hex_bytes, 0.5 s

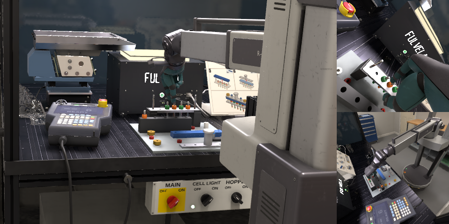R 34 394 1838, 21 98 5, -28 1 96, 11, tips 15 26 122, 15 69 123, 6 36 87, -8 32 78, -18 32 70. Base. Camera 509, 1 23 97, 100 -6 0

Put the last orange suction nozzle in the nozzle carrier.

C2564672B802A3F7E4E2F800800800800800800800800800800800800800800800800800800
